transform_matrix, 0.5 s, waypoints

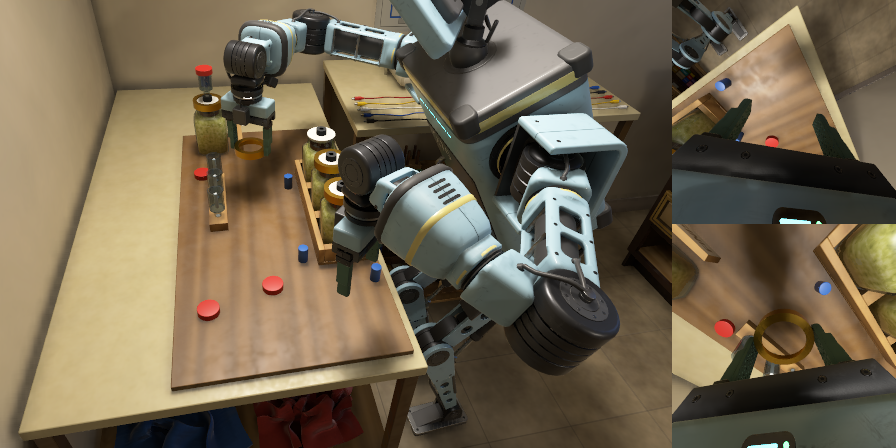R 542 -174 132, 1 0 -100, -86 51 0, 74. L 403 293 161, 0 1 -100, 70 72 1, 86. Base. Camera 595 833 735, -20 -74 -64, -97 22 5
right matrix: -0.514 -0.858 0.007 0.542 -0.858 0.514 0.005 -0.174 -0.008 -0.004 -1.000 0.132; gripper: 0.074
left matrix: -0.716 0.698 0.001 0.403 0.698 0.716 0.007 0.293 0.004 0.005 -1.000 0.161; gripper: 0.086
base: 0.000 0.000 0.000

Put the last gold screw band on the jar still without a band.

right matrix: -0.031 -1.000 0.000 0.432 -1.000 0.031 0.005 -0.165 -0.005 0.000 -1.000 0.214; gripper: 0.061
left matrix: -0.716 0.698 0.001 0.403 0.698 0.716 0.007 0.293 0.004 0.006 -1.000 0.161
